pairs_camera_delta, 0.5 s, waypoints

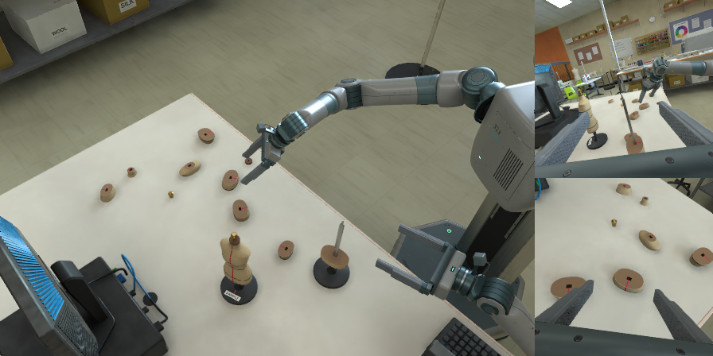R -74 -36 1616, -62 50 61, 1 -77 64, 111. L 322 176 1193, -82 -40 42, 58 -56 60, 128. Base. Camera 2048, 0 -64 -77

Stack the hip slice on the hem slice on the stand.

R: position x=-61 y=+36 z=+65 rotation rx=+0.6 ry=+2.4 rz=+4.2 | L: position x=+0 y=+0 z=+0 rotation rx=+0.0 ry=+0.0 rz=+0.1
